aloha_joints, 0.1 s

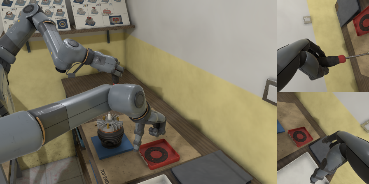R joints 108 114 -107 129 94 -46 16, 517 -340 284, 0 1 -100, 94 35 0, 71, tips 17 -13 122, 29 105 124, 6 43 74, -13 40 66. L joints 125 57 -104 131 49 -70 44, 548 14 390, 64 51 -58, -63 78 0, 19, tips 16 -27 123, 25 -67 125, 6 -58 124, -14 -43 56. Torso joints 722. Base. Camera 222 -862 738, 40 81 -43, 89 -45 -2
[2.175, 1.003, -1.823, 2.290, 0.851, -1.230, 0.766, 0.19, 0.016, -0.027, 0.123, 0.025, -0.067, 0.125, 0.006, -0.058, 0.124, -0.014, -0.043, 0.056, 1.885, 1.982, -1.876, 2.246, 1.642, -0.806, 0.278, 0.74, 0.017, -0.013, 0.122, 0.029, 0.105, 0.124, 0.006, 0.043, 0.074, -0.013, 0.040, 0.066, 0.722, 0.000, 0.000, 0.000]

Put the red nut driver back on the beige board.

[2.140, 1.071, -1.791, 2.206, 0.924, -1.153, 0.728, 0.04, 0.021, -0.064, 0.107, 0.023, -0.043, 0.116, 0.006, -0.041, 0.115, -0.013, -0.042, 0.057, 1.883, 1.972, -1.877, 2.240, 1.639, -0.803, 0.282, 0.74, 0.017, -0.013, 0.122, 0.029, 0.105, 0.124, 0.006, 0.043, 0.075, -0.013, 0.040, 0.066, 0.721, 0.000, 0.000, 0.000]
